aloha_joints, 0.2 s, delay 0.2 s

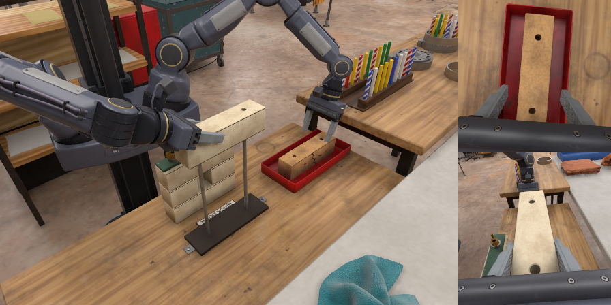R joints 10 50 38 87 18 48 -93, 490 87 330, -13 87 -48, 99 15 0, 57. L joints 52 43 3 75 0 59 -131, 398 524 109, 5 -34 -94, -99 -15 0, 82. Torso joints 531. Base. Camera 1056 -185 734, -70 39 -60, 52 85 -5
[0.905, 0.754, 0.056, 1.317, -0.004, 1.034, -2.292, 0.74, 0.173, 0.874, 0.660, 1.515, 0.318, 0.836, -1.628, 0.52, 0.531, 0.000, 0.000, 0.000]

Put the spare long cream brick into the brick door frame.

[0.930, 0.707, 0.105, 1.465, 0.050, 0.991, -2.311, 0.82, 0.215, 0.979, 0.654, 1.539, 0.301, 0.765, -1.721, 0.43, 0.531, 0.000, 0.000, 0.000]
